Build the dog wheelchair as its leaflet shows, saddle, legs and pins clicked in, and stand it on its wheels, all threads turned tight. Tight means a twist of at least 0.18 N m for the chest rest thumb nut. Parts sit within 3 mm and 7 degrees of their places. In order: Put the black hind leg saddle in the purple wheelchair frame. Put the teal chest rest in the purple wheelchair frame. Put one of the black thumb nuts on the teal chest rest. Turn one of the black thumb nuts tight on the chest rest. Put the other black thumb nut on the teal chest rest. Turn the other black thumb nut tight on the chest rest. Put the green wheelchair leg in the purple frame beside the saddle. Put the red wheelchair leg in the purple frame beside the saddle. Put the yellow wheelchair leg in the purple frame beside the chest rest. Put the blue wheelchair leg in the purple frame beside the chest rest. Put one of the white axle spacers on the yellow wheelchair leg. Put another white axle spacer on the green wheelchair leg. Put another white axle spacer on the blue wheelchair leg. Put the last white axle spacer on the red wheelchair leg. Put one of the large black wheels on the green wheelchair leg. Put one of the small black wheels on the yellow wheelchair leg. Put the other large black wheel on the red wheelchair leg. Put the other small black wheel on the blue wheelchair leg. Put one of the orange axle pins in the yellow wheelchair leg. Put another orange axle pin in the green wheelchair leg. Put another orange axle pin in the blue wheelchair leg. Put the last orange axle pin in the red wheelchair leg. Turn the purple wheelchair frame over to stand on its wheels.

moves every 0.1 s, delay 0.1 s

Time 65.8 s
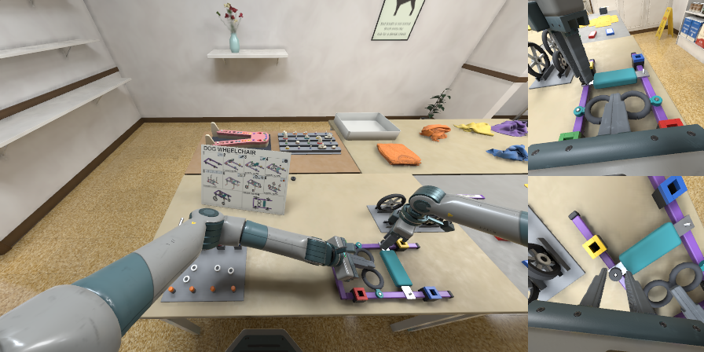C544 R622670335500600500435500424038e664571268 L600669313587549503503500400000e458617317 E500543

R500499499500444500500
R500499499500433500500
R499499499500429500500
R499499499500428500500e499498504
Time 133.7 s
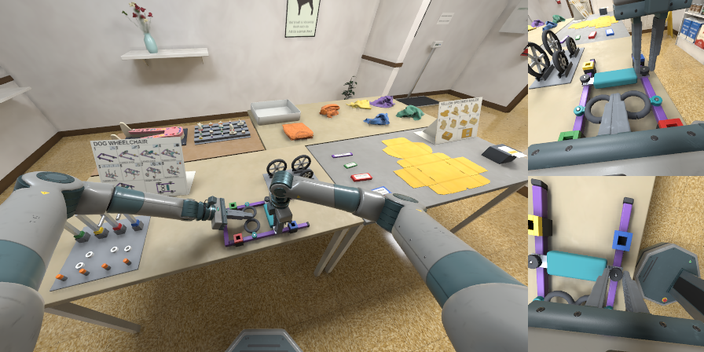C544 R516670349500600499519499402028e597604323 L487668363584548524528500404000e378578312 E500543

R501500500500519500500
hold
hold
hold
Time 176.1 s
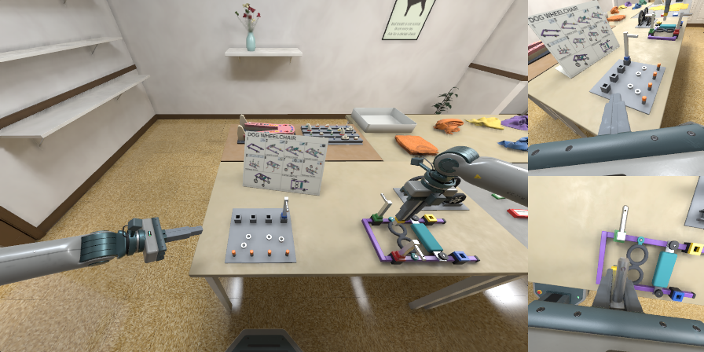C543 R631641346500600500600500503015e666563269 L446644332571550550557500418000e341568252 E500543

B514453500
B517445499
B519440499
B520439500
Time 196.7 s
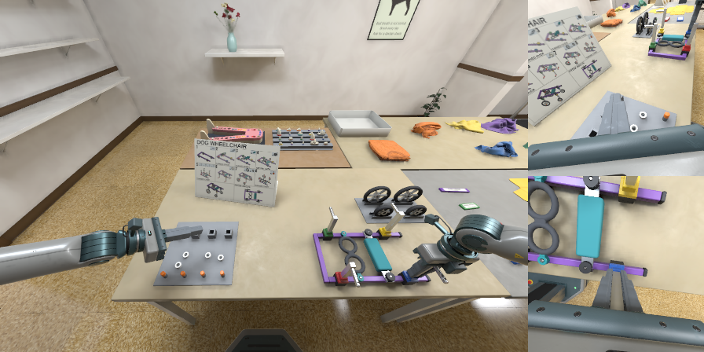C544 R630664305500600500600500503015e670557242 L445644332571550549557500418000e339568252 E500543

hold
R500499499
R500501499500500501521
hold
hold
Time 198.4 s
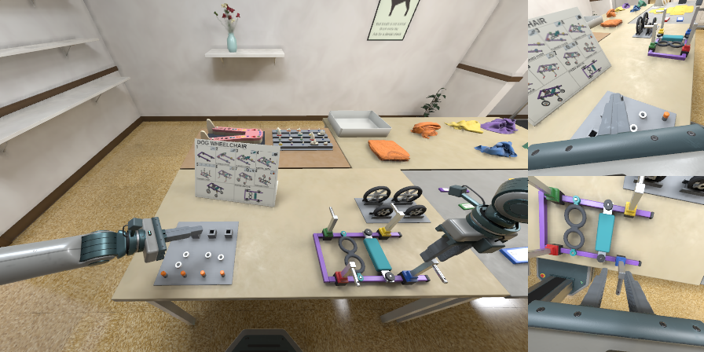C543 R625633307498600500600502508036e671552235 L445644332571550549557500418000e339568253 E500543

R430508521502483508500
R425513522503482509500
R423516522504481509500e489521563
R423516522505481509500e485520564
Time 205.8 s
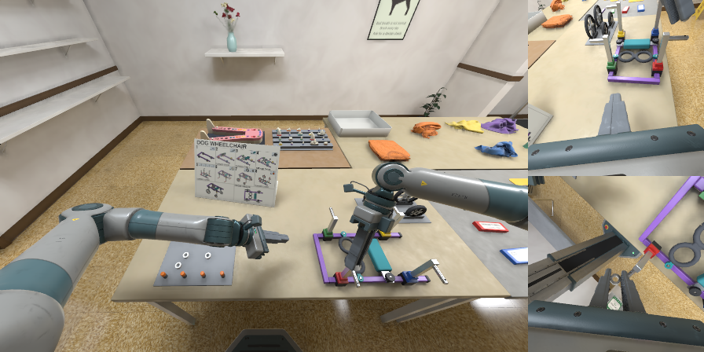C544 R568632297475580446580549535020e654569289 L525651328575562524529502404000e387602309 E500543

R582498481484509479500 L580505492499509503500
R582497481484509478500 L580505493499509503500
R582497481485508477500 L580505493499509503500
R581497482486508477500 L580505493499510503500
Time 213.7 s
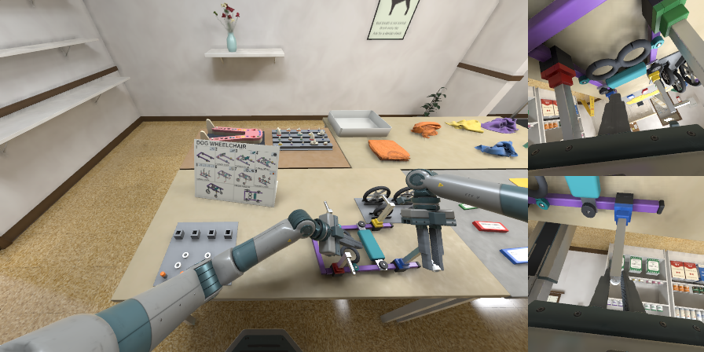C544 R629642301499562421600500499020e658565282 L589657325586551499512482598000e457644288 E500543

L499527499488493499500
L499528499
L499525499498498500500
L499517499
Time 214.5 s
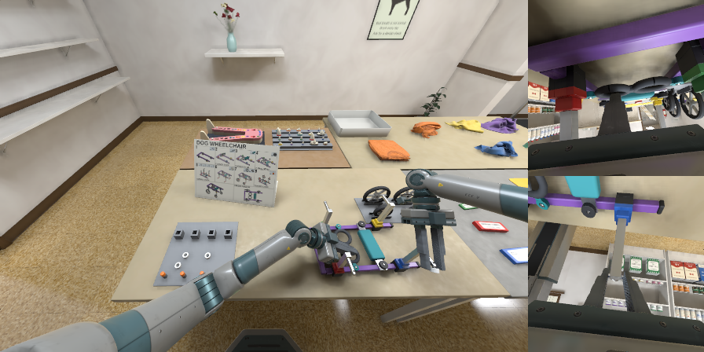C544 R629642301499562421600500499030e658565282 L589670325587550500501500600000e458648281 E500543

R499497499
R499490499
R499479499e501486501
R499464499e503474498
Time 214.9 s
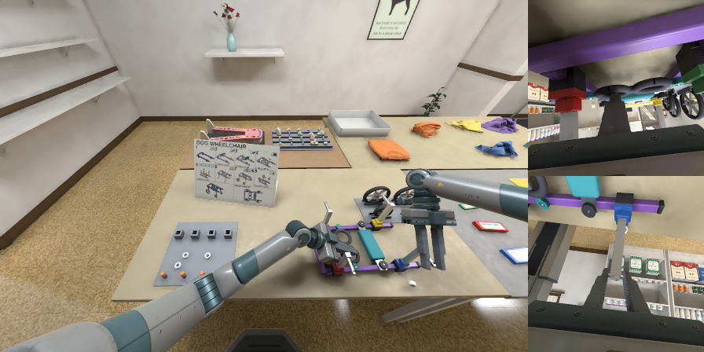C544 R629642301499562421600500499030e658565282 L589670325586550500501500600000e458648281 E500543

R499451499500500501504e503465498 Le502500501
R495443499500499502500e502461497 Le502500500
R492441499501499504500e501458496
R481446501502498507500e499464499
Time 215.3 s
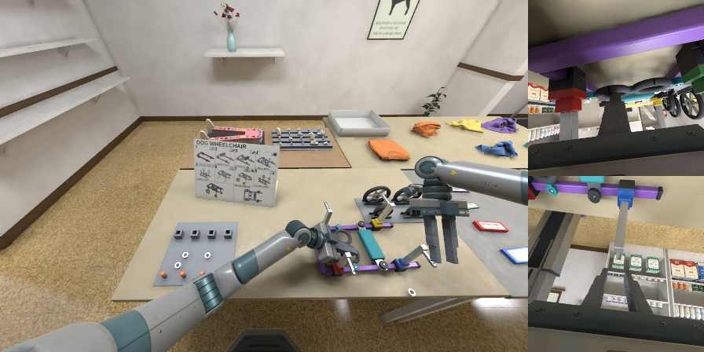C544 R629627302499562422600501499034e659554280 L588670325586550500501500600000e458648281 E500543

R468452502502497510500e497474503
R451465504503496514500e494484510
R436478506505495518500e492490515
R424489508507494521500e489494521
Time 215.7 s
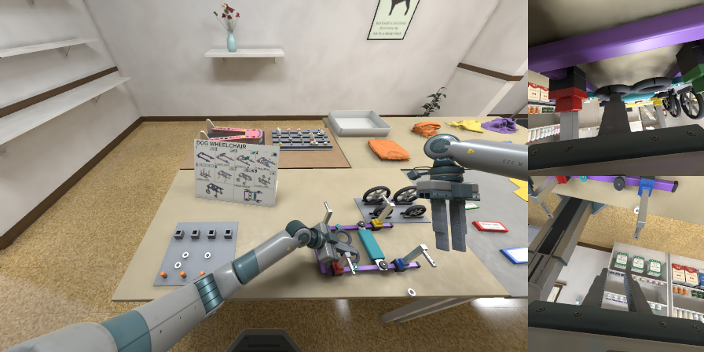C544 R618610303494564424599514503034e658543282 L589670325586550500501500600000e458648281 E500543

R417495509508493522500e485497528
R413499509509492523500e483499531
R412500510510492523500e481501533
R411500510511492523500e479502534
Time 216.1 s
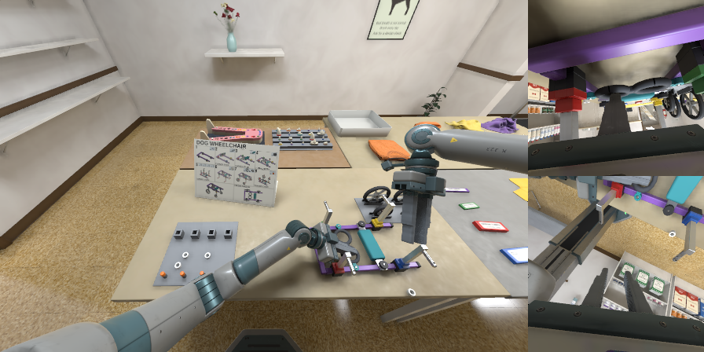C544 R591609305484568429592537515034e653542291 L589670325586550500501500600000e458648281 E500543

R412500510511493523500e477502534
R411500510512493523500
R411500510513492523500
R411500510514492522500
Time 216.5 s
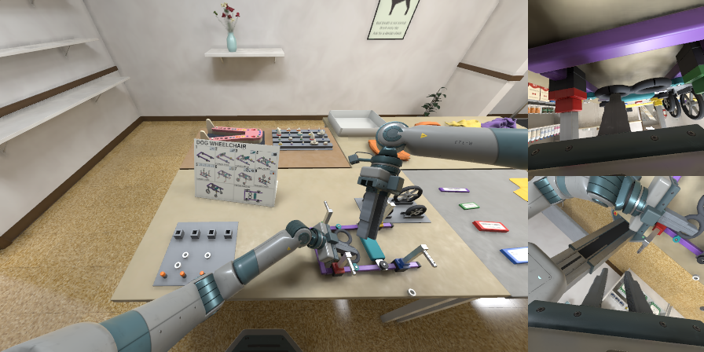C544 R565608308474571434579554527034e646541300 L589669325586550500501500600000e459648281 E500543

R411500511514492521500e467510538
R412500511515492521500e463509538
R412500511515492521500e459509538
R411500511516492520500
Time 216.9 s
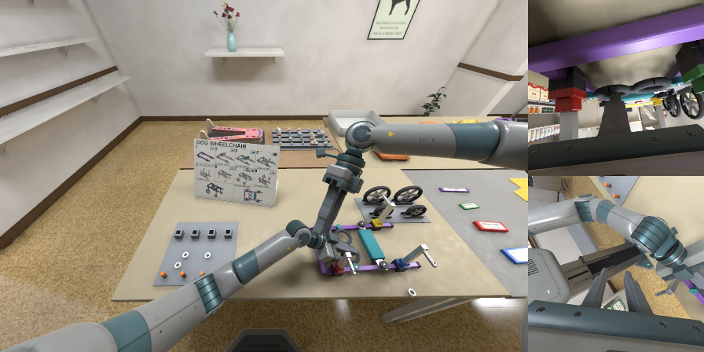C544 R536609311464573442561566544034e635544313 L589669325586550500501500600000e459648281 E500543

R411500511517492519500
R411500511518491519500
R412500511518491519500e447513533
R414504510519491518500e446513530
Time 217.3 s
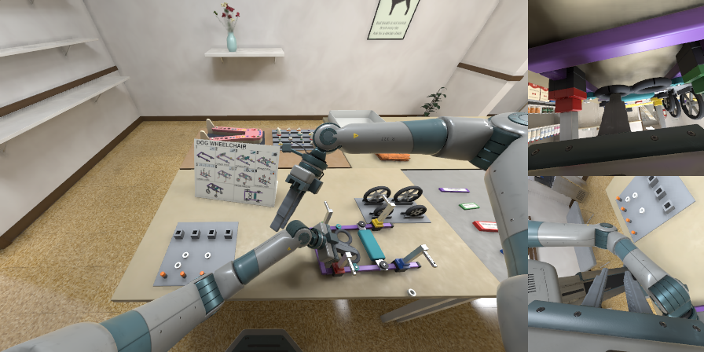C544 R507609314453573450540567562034e619547325 L589670325586550500501500600000e459648281 E500543

R417509511519492517500e448513526
R423521510520492517500 Le502501501
R429532510520492516500
R437545509521492515500
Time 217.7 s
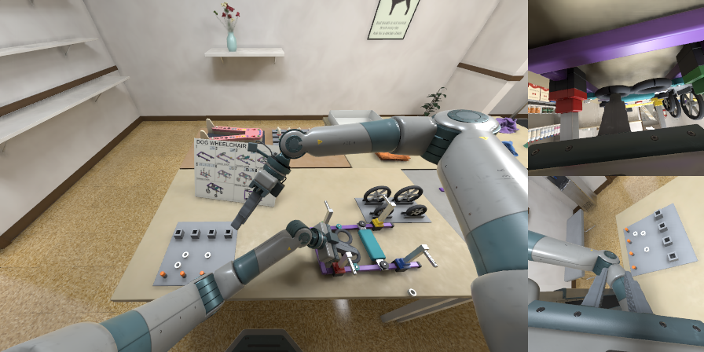C544 R477613318443572461517557580034e597552336 L589669325586550500501500600000e460647281 E500543

R443557507521492515500
R446564507522492514500
R449567507522492513500
R449568507523492512500
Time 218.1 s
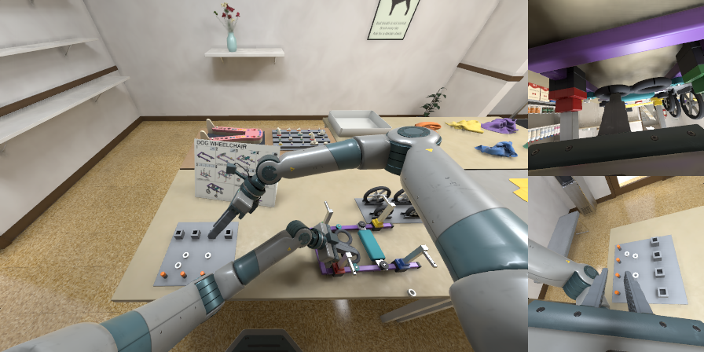C544 R460629320435570470502541591034e586563338 L589670325586550500501500600000e460648281 E500543

R450569507523493512500
R450567506522493511500
R451564505520494509500
R457553503516496507500e460545489
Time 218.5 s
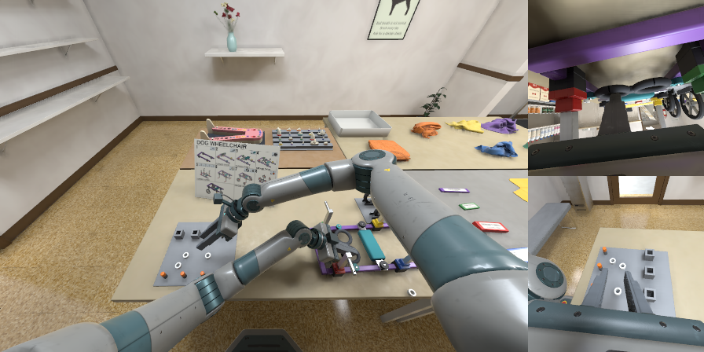C544 R444652322428567481489516598034e572580338 L589670325586550500501500600000e460648280 E500543

R465541501511498504500
R477526500507499502500
R488513499
hold
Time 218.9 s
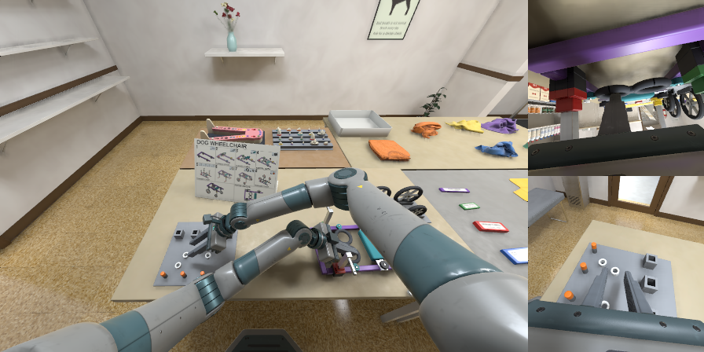C544 R431667323425565487484502599034e560592334 L589669325587550500501500600000e460648281 E500543

hold
hold
hold
hold
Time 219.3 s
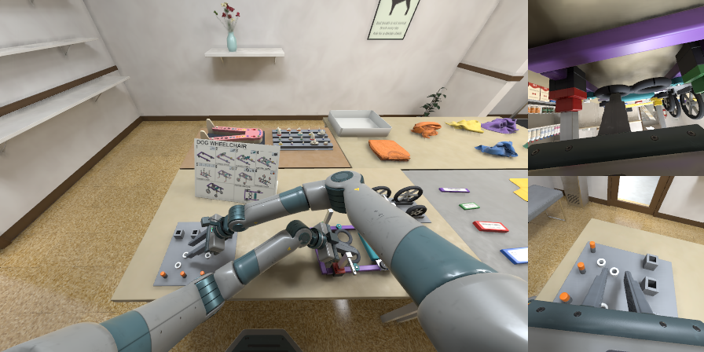C544 R430668323425565488484500599034e559593334 L589669325587550500501500600000e460648281 E500543

R500500498 L499499499
L498499500
hold
hold
hold
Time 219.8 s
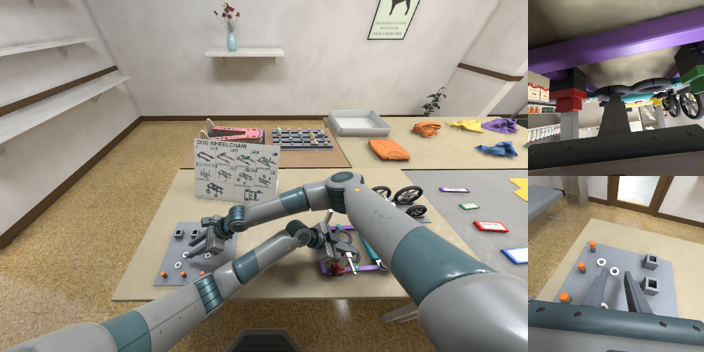C544 R430669323425565488484500599034e559593334 L589669325587550500501500600000e459648281 E500543

R491507495500500501500
R482514493
R478518492
R481515495
R489509497
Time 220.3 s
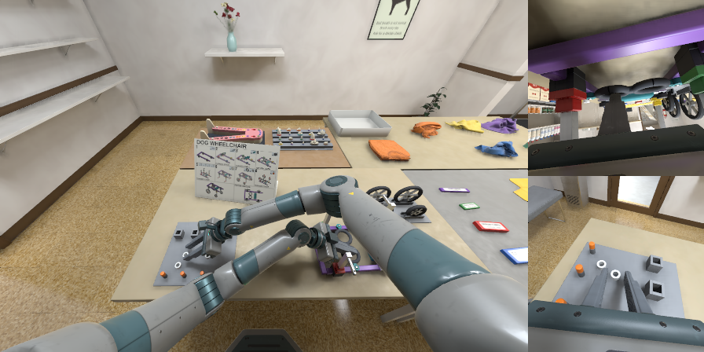C544 R426672322424564487484500599034e555597332 L589669325586550500501500600000e459648281 E500543

hold
hold
hold
hold
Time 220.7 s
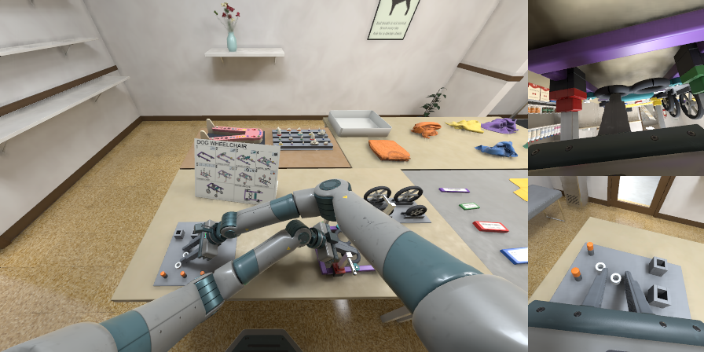C544 R423675321424564487484500599034e552598331 L589669325587550500501500600000e459648281 E500543

R500499498500500500466
hold
hold
hold
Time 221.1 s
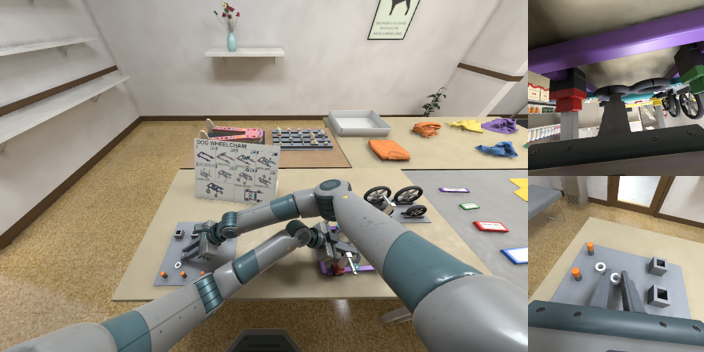C544 R423675321424564487484500599021e552599331 L589669325587550500501500600000e459648281 E500543

R500496499
R500480499
R500463499e505479509
R500465498
R500479498
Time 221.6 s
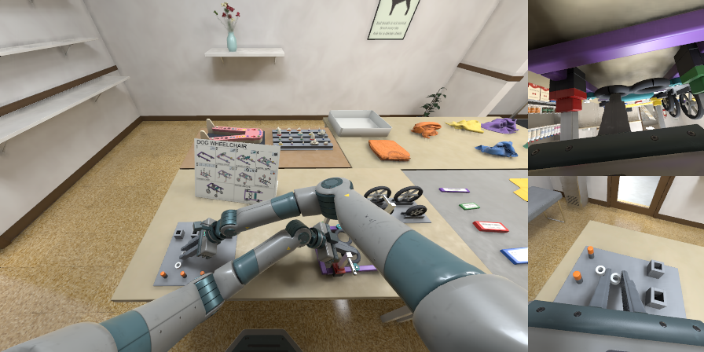C544 R423670321424564488484500599021e553596332 L589669325587550500501500600000e459648281 E500543

hold
hold
hold
hold
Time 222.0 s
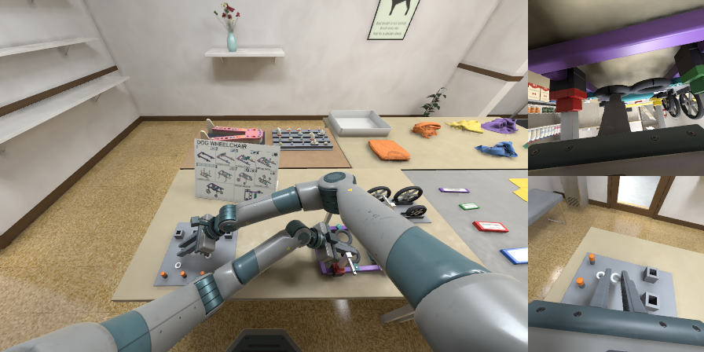C544 R423665321424564487484500599021e554593333 L589670325587550500501500600000e459648281 E500543

L500499498
L499499496500501500500 B501499502
L499499494 B502497504
L499499493 B503495506
L500499490500502500500 B503494507
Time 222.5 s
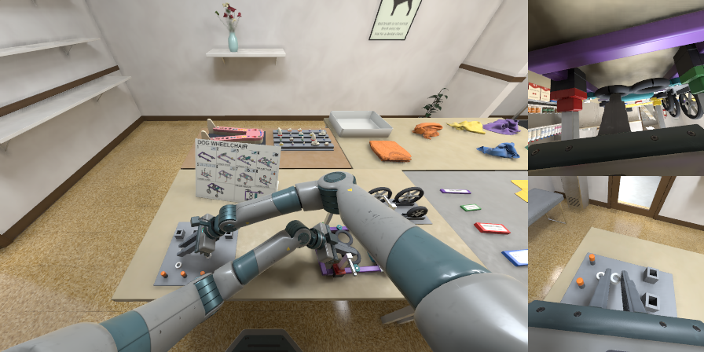C544 R423665321424564487484500599021e554593333 L589669324587550499501500600000e459648280 E500543

L500499488 B504493509
R500498498 L500499485500503500500 B505491510
L499500483500503500500 B506490512
L499500481500504500500 B507489514
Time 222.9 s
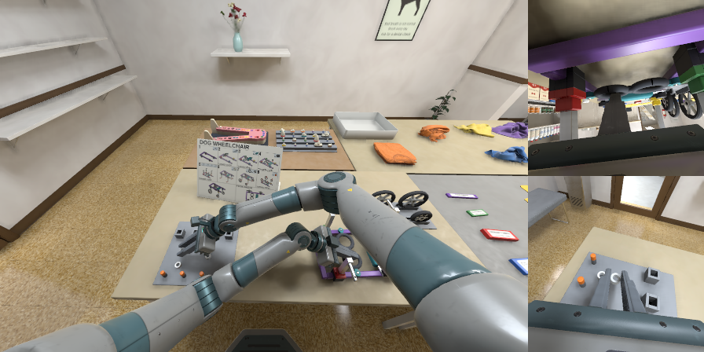C544 R423665321424564487484500599021e554593333 L589669321587550497504500600000e458649280 E500543

L499500479500504500500 B507489515
L498499478500504500500 B508488516
L498499477500504500500 B508487517
L497499476500505500500 B508486517
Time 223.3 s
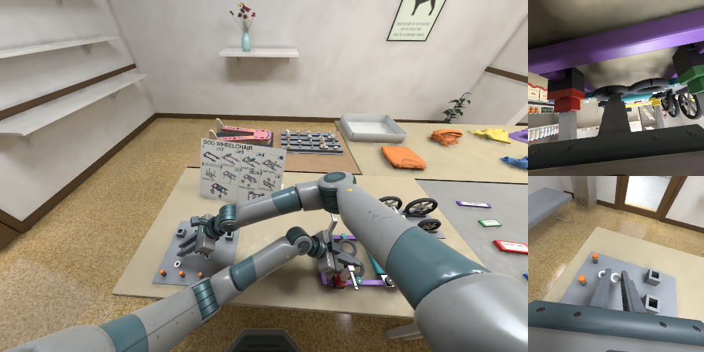C544 R423665321424564487484500599021e554593333 L588669314586550493508500600000e457650278 E500543

L497500475500505500500 B508486517
L497499475500505500500 B509485518
L496499475500505500500 B509485519
L496500476500505500500 B509486518
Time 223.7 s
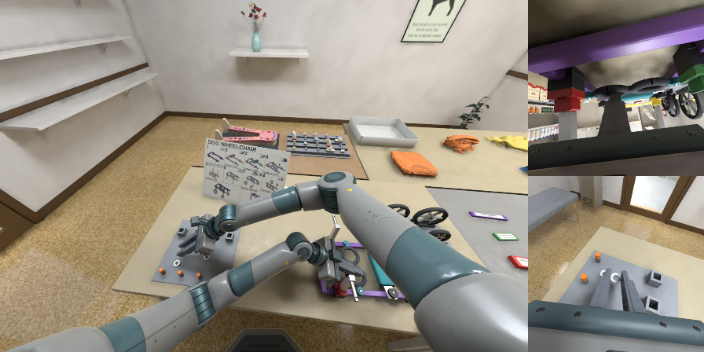C544 R423665321424564487484500599021e554593333 L587669306586550488513500599000e455651276 E500543

L496500475500505500500 B509487517
L495499476500504500500e496504492 B509487517
L495499477500504500500 B508487517
L496499478500504500500 B507487516
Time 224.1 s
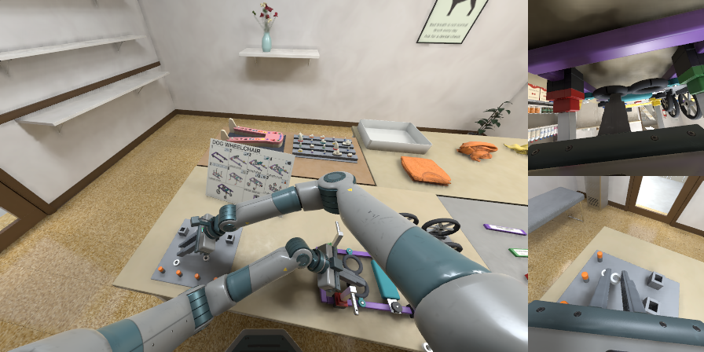C544 R423665321424564487484500599021e554593332 L586669298585550484519500598000e453652274 E500543

L496499479500504500500 B507488514
L496499481500504500500 B506490513
L496499483500503500500 B505491512
L495499486500503500500 B505492510
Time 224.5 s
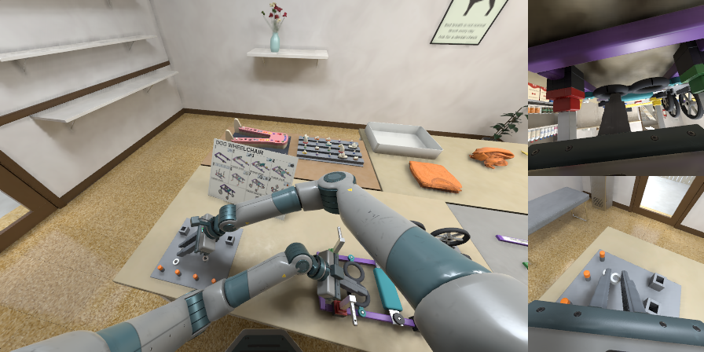C544 R423665321424564487484500599021e554593333 L585670291584550480523500597000e451653272 E500543

L496499487 B504493508
L497500490500502500500 B503495506
L498500492 B502496505
L499499494
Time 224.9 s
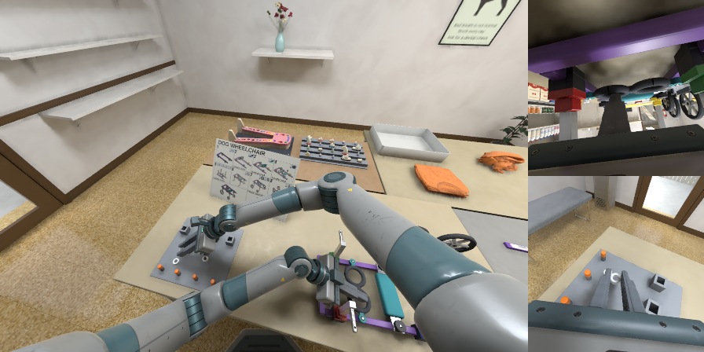C544 R423665321424564487484500599021e554593333 L584670287584550478525500597000e450654270 E500543

hold
hold
hold
hold
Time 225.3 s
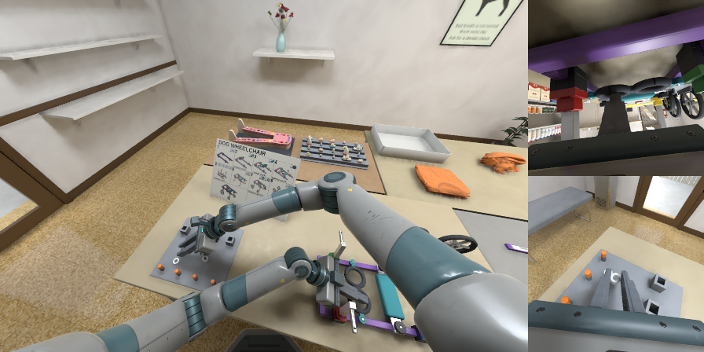C544 R423665321424564487484500599021e554593333 L584669287584550478526500597000e451654270 E500543

R513496500496502499500 L500502499
R528491502492504497500 L500503499
R550485505486507494500 L500504499
R566481506482508492500e555472508
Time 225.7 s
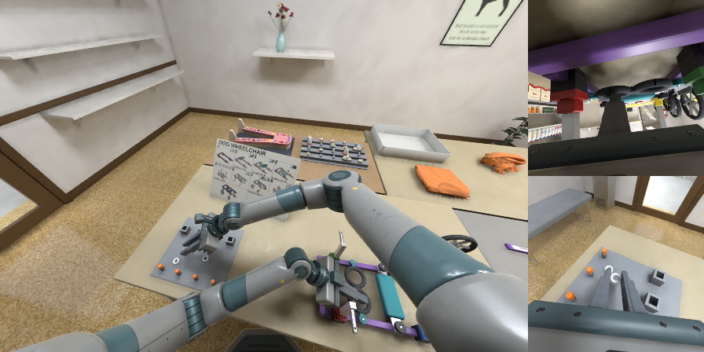C544 R428663322425565486487506599021e557592334 L584670286584550478526500597000e451654270 E500543

R576478507479510491500e563470505
R579477506478511490500e566473500
R579477506478511489500e567476495
R579477506478511488500e565477491
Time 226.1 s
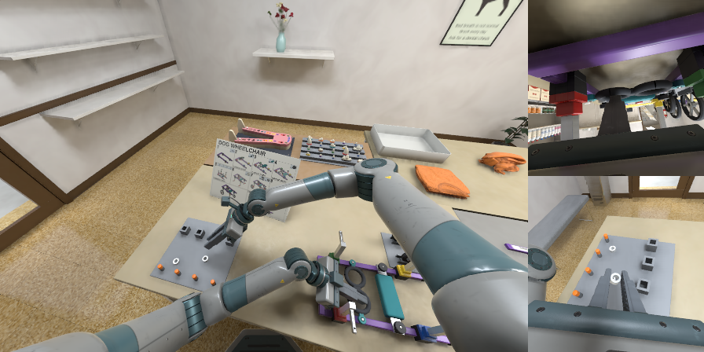C544 R453657326430569480501529596021e577583336 L584671286584550478526500597000e450654270 E500543

R579477507479511488500
R579477507479512488500
R580477507480512487500
R580477507480512487500
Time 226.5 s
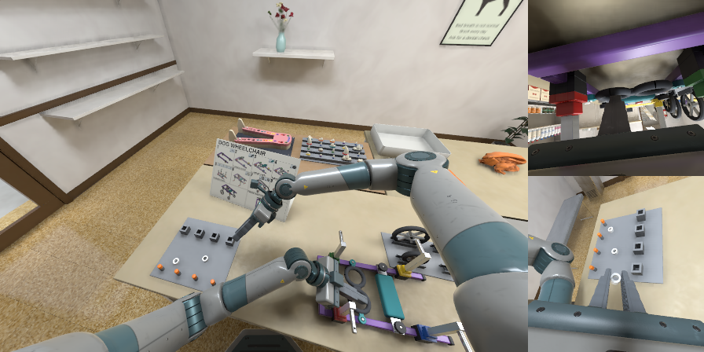C544 R483648329437573472522551583021e604573331 L583671286584550478526500597000e450654270 E500543

R580477507480512486500e551473478
R579478507480513486500
R580481505481513485500
R581484503482513484500
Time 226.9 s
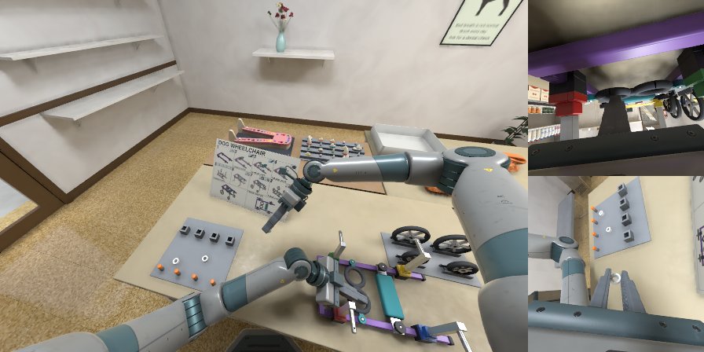C544 R507642332443575465540562568021e617566326 L583671287584550478526500597000e450654270 E500543

R582488500482513484500
R582492496483513484500e535479473
R582494492483513483500e533481472
R583494489484513482500e531481472
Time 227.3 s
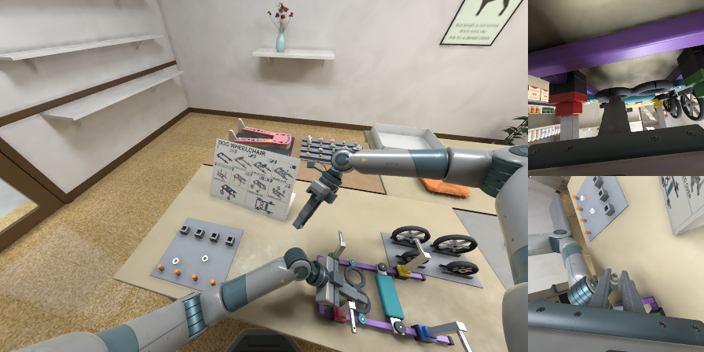C544 R538638333452577458563564544021e634557314 L583671287584550478526500597000e450654270 E500543

R583493486484514482500e530484469
R583493484485514482500
R582492483485514481500
R582492482486513481500
